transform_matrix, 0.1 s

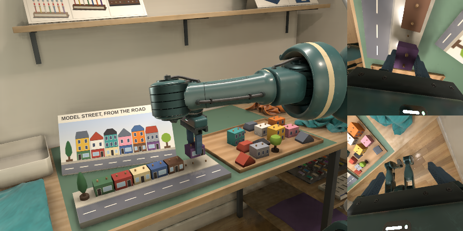R 347 -262 1098, 1 12 -99, -12 -99 -12, 110. L 325 431 859, -1 0 -100, 96 27 -1, 43. Base. Camera -556 619 1290, 94 -13 -32, -16 -98 -7
right matrix: 0.993 -0.118 0.006 0.347 -0.118 -0.986 0.122 -0.262 -0.009 -0.122 -0.992 1.098; gripper: 0.110
left matrix: -0.274 0.962 -0.007 0.325 0.962 0.274 0.002 0.431 0.004 -0.006 -1.000 0.859; gripper: 0.043
base: 0.000 0.000 0.000

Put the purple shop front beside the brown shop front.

right matrix: 0.993 -0.118 0.006 0.346 -0.118 -0.986 0.122 -0.262 -0.009 -0.121 -0.993 1.098
left matrix: -0.275 0.961 -0.004 0.324 0.961 0.275 0.003 0.435 0.004 -0.003 -1.000 0.845; gripper: 0.033
